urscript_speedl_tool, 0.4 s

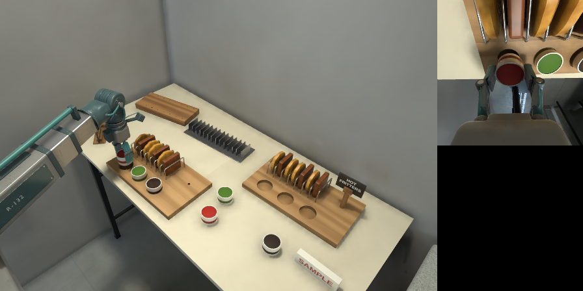R -340 785 867, 0 100 0, 72 0 -69, 51. Base. Camera 1636, 0 65 76, 100 0 0

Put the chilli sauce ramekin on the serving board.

speedl(in_tool([0.000, -0.001, 0.002, 0.00, 0.00, 0.00]), a=5)
rq_move(133)
set_base([0.000, 0.000, 0.000])
